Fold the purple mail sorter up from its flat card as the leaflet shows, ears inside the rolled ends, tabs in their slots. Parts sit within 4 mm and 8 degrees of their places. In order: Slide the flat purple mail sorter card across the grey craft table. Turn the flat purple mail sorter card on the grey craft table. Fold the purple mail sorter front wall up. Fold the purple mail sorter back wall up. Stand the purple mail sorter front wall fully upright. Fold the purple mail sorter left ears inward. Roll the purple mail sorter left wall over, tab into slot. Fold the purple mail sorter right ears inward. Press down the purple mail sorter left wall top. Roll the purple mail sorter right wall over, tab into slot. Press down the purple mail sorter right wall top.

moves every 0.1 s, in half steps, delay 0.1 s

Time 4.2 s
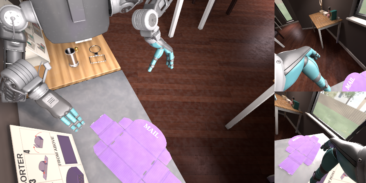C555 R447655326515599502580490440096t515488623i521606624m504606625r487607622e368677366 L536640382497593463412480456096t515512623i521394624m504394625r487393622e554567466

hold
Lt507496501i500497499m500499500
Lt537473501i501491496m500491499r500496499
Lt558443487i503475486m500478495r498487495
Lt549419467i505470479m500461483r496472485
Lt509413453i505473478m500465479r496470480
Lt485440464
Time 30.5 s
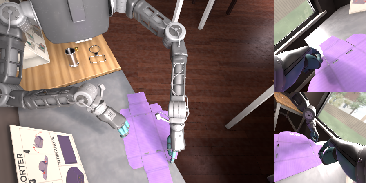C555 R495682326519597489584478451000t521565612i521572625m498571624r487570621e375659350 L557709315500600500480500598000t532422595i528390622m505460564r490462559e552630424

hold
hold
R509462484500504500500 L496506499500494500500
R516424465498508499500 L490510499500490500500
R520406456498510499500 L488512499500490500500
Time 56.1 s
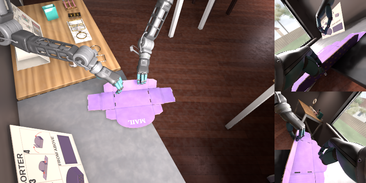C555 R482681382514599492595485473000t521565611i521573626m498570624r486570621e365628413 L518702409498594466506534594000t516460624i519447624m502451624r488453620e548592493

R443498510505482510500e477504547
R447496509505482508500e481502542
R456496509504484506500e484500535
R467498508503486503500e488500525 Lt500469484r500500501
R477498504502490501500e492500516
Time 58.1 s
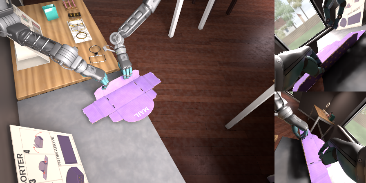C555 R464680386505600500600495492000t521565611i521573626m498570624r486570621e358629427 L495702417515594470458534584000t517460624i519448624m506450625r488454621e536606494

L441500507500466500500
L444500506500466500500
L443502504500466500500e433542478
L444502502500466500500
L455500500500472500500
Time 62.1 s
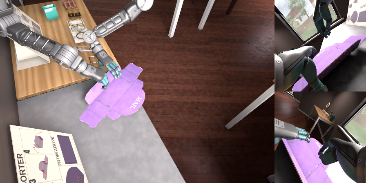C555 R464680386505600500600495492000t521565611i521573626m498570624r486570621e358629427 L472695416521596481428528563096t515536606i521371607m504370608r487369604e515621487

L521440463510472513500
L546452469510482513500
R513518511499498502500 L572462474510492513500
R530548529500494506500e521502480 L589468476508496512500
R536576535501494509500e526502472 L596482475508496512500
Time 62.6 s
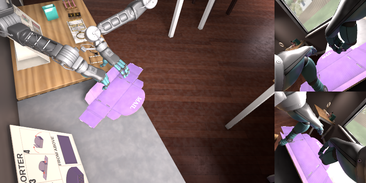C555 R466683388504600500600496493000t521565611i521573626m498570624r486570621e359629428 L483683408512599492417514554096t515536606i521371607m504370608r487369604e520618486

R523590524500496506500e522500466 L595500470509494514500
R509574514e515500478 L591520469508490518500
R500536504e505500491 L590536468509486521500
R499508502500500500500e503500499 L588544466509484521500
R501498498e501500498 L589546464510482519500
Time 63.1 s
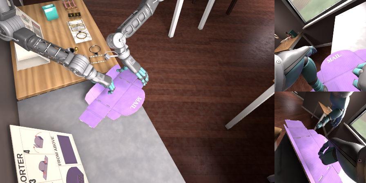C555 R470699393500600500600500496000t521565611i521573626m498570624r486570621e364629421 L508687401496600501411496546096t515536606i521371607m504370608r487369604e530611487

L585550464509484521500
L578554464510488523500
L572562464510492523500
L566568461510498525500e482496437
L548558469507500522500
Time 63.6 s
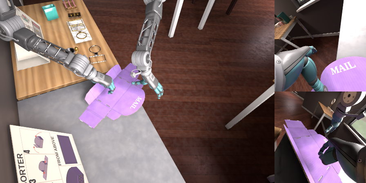C555 R470699393500600499600500496000t521565611i521573626m498570624r486570621e364629421 L529704390472595511411470534096t515536606i521371607m504370608r487369604e528609475

L525528484503500510500
L507508498
hold
hold
hold
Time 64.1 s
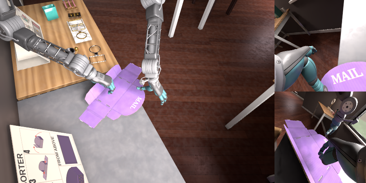C555 R470699393500600500600500496000t521565611i521573626m498570624r486570621e364629421 L533708388468594512412465533096t515536606i521371607m504370608r487369604e527609471

Li503505505m500504506r498504506
Li502505505r499504505
Li501510507m500510506r499513507
Li500513507m499513505r499514507
Li503510506m498508506r496514506
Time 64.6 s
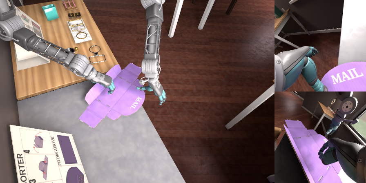C555 R470699393500600500600500496000t521565611i521573626m498570624r486570621e364629421 L533708388468594512412466533096t515536606i523379614m504377615r486379611e527609471

Li504512506m498510505r495514505
Li502512505m499511504r497515504
Li500513504m500513503r499514503
Li499513503m500511503r501514502
Li499512503m500510503r501513502
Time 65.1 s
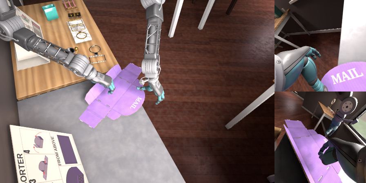C555 R470699393500600500600500496000t521565611i521573626m498570624r486570621e364629421 L533708388468594512412466533096t515536606i525401623m502397623r482404619e527609471

Li499510502m500510502r502511502
Li499510502m500511502r502510501
Li496507501m502506501r505506501
Li497512501m502511501r503509501
Li500506502m501508502r500510500
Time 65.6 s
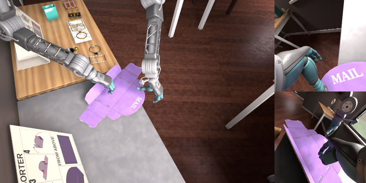C555 R470699393500600500600500496000t521565611i521573626m498570624r486570621e364629421 L533708388468594512412466533096t515536606i522416626m503411625r487419621e527609471

Li501511501m499511501r499511500
Li501512500m499511500r500511499
Li499514498m500512499r501510499
Li499513498m501511499r501510499
Li499512498m501511498r501510499
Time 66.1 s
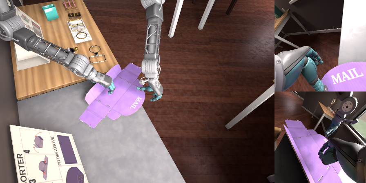C555 R470699393500600500600500496000t521565611i521573626m498570624r486570621e364629421 L533708388468594512412466533091t515537606i522433626m503427626r486435621e527609471

Li499510498m501511498r501510498
Li499511497m500511498r501510497
Li499510497m500510498r501510497
Lm500510497
Li500504499m501509497r501503499
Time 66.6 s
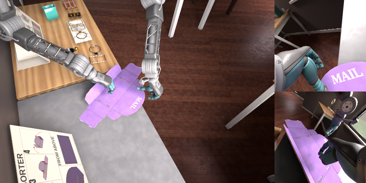C555 R470699393500600500600500496000t521565611i521573626m498570624r486570621e364629421 L533708388468594512412466533074t515536606i521450622m504444623r488450617e527609471

R500504500 L500504500
R503524499 L501526503501498503500
R505544498500496500500 L500546506501496503500
R505548498 L489548511
R503540499e513498484 L481538516
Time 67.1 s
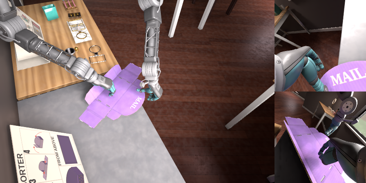C555 R471707392500600499600500498000t521565611i521573626m498570624r486570621e367629419 L532715390466593512412464531069t515536606i521453622m505452620r489452617e522611468

R499532502e505498481 L473520520500500500500
R498526499e503498482 L468504522
Ri499502500e504498491 L466498521
R491520501i499506501 L469494520
Ri498508502 L475478514498502499500
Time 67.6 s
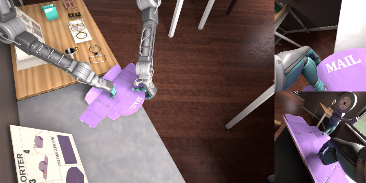C555 R472710392502600500600498498000t521564612i521570624m498570624r486570621e367629416 L525717394466593512412464531069t515536606i521453622m505452620r489452617e522613472

Ri497508502 L487458506499506497500
L489450502500510496500i499502498
Ri497509502 L484450502498512493500i499504497e528486522
Ri499510502 L478450507497512492500i499505497e528486522
Ri500511502 L474450507496512494500i500506497
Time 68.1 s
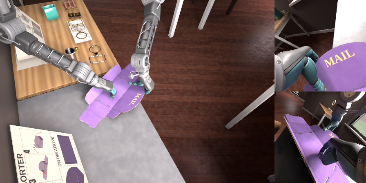C555 R472710393502600500600498498000t520564612i520570624m498570624r486570621e367629416 L521707396472595513413469538069t515536606i520452621m505452620r489452617e528611479

Ri501512502 L470454510496512494500i500505498r500502499
Ri502513502 L467460513498510495500i500503500r500504498
Ri502514501 L464464516498510495500i500503500r500505497
L459470518496512494500i501502501r501506496
L455478521497512492500i501500501
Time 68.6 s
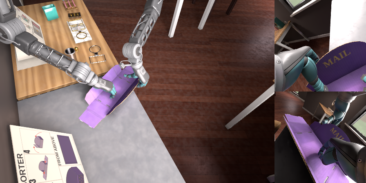C555 R471710392502600500600498498000t521564612i522571624m498570624r486570621e367629416 L513696400478597512416475548068t515536606i520454621m505452620r488452616e532609485

Ri499511502 L455484521498510495500i501499500
Ri497509502 L471492514499508497500i500495501r501502499
Ri496507502 Li499493501r501500500
Ri496506501 L499500502i499494501r501498502
Ri496506502 Li499501499m500500499r500497503
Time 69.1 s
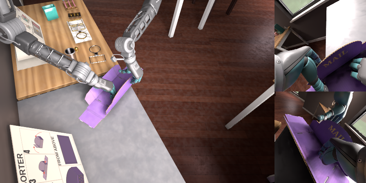C555 R472710393502600500600498498000t520564612i520570624m498570624r486570621e367629416 L506693403482598511419479554072t515536606i521447623m505451621r490453616e532609488

Ri498505502 Li500505498m499501498r498496503
Ri499505502 Li500506498
Ri501507502 Lm500504497r499500499
Ri503508502 L490500505499500497500i500501500m501501499r500501499
Ri504509502 L475500514494504493500i500499500m500499501r501501500
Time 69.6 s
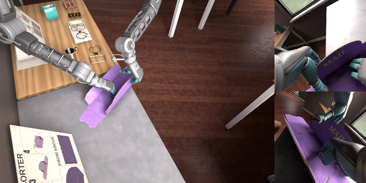C555 R472710392502600500600498498000t520564612i520569624m498570624r486570621e367629416 L506693403483598511419479554070t515536606i521451622m504451619r488450618e532610488

Ri503510502 L467502519493506491500t500497503m500499501e496504509
Ri501511501 L463502522494506489500t500496506
Ri499512501 L464502520494506489500t500493507
Ri496512501 L463504522493506491500t500491507
Ri496510502 L472502517494504493500t500491506
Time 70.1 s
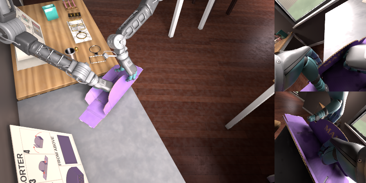C555 R471710392502600500600498498000t521564612i522571624m498570624r487570621e367629416 L499693407492600506420490559068t515531613i521447623m504449621r489450618e531611490

R496518500i495506501r502507501 Lt502490506m501503499
Ri496503501r503512501 Lt501491505i499506498m501505498
Ri498501501r504513501 Lt501489505m501506497
Ri500498502r504513501 Lt499489505i499507498m500506497
Ri502496501m499499500r504512500 Lt500490504i500508497m500507497
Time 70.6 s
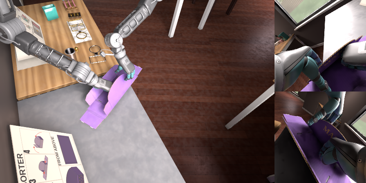C555 R471710392503600500600497498000t520564612i519571624m499569623r488571622e367629416 L497693409495600504421493560052t516513622i520446624m504447622r489450619e530612492

Ri503494501 Lt499491502m500507496
Ri504496501r503509499 L490504505t499491501i500508496m501507496
Rr501509499 Li500508496
Ri503500502r499509499
Ri501504502r497509499 Li499508497
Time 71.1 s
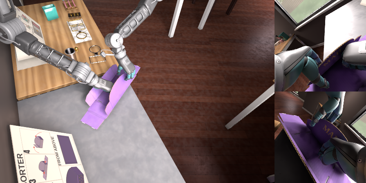C555 R472710392503600499600497498000t521562613i522568625m500570624r489572621e367629416 L497693408495600504420494560037t515501625i521448623m505450621r489451618e530612492

Ri499508502r495510500
Ri498512502r495511501
Ri497515501r495512501 Li500508496m500506497
Ri497515501r497511501
Ri499515501r500509501 Li500508496
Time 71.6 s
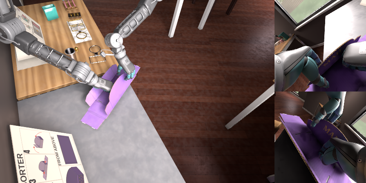C555 R471710392503600500600497498000t520563612i520570624m499569624r485576622e366629416 L497693408495600504420494560036t515501625i520448623m504451621r489451618e530612492

Ri501513501r503505500
Ri503511502r505501499
Ri505508502r505496498 Lm501504497
Ri505505502r505494497
Ri503503502r504493497
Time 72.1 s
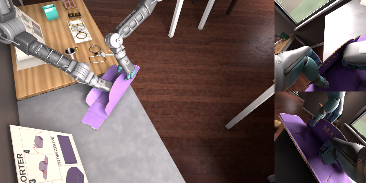C555 R471710392503600499600497498000t521564612i522571624m500565623r488573621e366629416 L497694409495600504421493560035t515501625i520449622m505451620r489451618e530612492

Ri501501502r503494498
Ri499500502r501497499 Li500507497
Ri497500501r500501501 Lm500503498
Ri496502501r499505502
Ri496504501r499508502
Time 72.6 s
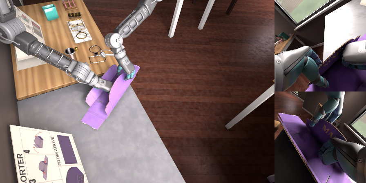C555 R472710392503600500600497498000t521563613i521569625m500563622r488570621e366629416 L497694409495600504421493560035t515501625i520450622m505451620r489451618e530612492

Ri496506501r499510502
Ri497507502r501509501
Ri499508502r502507499 Lm499503498
Ri502508502r504504498
Ri504509502r505504498 Lm499502499
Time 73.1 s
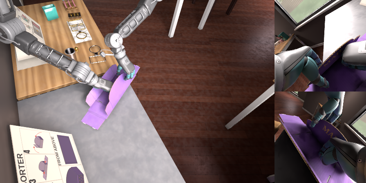C555 R471710392503600501600497498000t520563612i520570624m499566623r487575622e366629416 L497694409495600504421493560035t515501625i520449622m504452619r489451618e529612492

Ri505509502r505503497 Li500507497
Rr504502497
Rr503501498 Li500507497
Ri501509502r501502500 Lm501501500
Ri499509502r500503502
Ri497509502r499503502
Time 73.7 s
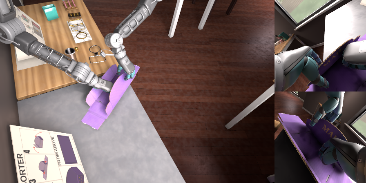C555 R471710392503600500600497498000t521564612i522571625m501565623r488573620e367629416 L497693409495600504420493560036t515501625i521449623m504451620r489451618e530612492

Ri497509501r499502502 Lm500501500
Ri497509501r499502502 Li499507496
Rr500501501 L490502503t500495500i498514495m500507499r500505499
Ri500508502r501500499 L490500505498500499500t500507499i500500498m500492501r500491501
Ri502506502r503500498 L488500508t500517496i501468503m498463504r500465503
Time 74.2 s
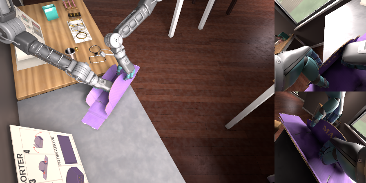C555 R471710392503600500600497498000t520564612i519571624m499566623r486574623e366629416 L496694409495600504420494560031t515499625i519451623m504453621r489453618e529612492

Ri504505502r504502498 L488502508500500500500t500526492i501444501m498430498r499442502
Ri504504502r504501498 L493500506t501527485i502420475m501429485r500436488
Rr501499499 L496500505499498497500t499520487i501435463m502457485r500456485
Ri500504502 L495500507i501463468m502485490r500478488
Ri498505502r500498501 L493500508499498497500t500504495i500493492m500495496r499489493
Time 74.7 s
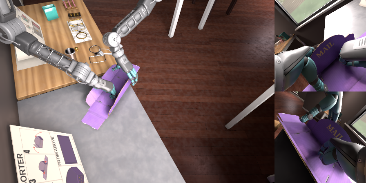C555 R472710391502600500600498498000t521563612i523569624m500567623r487575621e367629416 L495693410496600503420495560096t515532612i522367605m504375612r488380612e529613492

Ri496506501 L493498508t499502497i499510510r499494496
Ri496507501 L492500510499498497500i499512513m500497498
Ri495509501 L491500512499498497500t501500499i500511511
Ri496508501 L489504513498498499500i500511510
Ri498508502 L489504513498498499500i500509507r500500499
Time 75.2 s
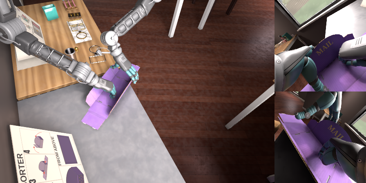C555 R472710392502600500600498498000t520563612i520570624m499566623r486574622e367629416 L493693412498600501419498558096t514536606i521365603m504369608r487369605e527614493

Ri501507502 L489500511499498497500i500507505
Ri503507502 L489500511499496497500
Ri505506502 L489500511497496497500e496502499
Ri505506502 L491500512i500501500
Li500499499
